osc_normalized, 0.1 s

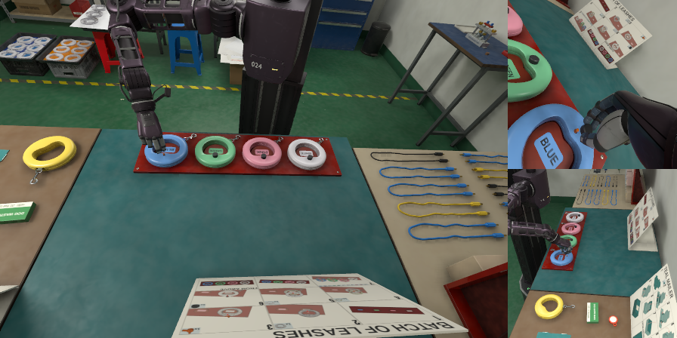R 418 -248 75, 0 -1 -100, 77 64 0, 12, tips 12 27 105, 21 51 105, 5 51 106, -8 34 50, -18 34 45. Base. Camera 864 138 648, -63 -11 -77, -28 95 10

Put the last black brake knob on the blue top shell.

[-0.005, 0.008, -0.008, 0.000, 0.000, 0.000, 1.00, 0.000, 0.000, 0.000, 0.000, 0.000, 0.000, 0.000, 0.000, 0.000, 0.000, 0.000, 0.000, 0.000, 0.000, 0.000, 0.000, 0.000, 0.000]
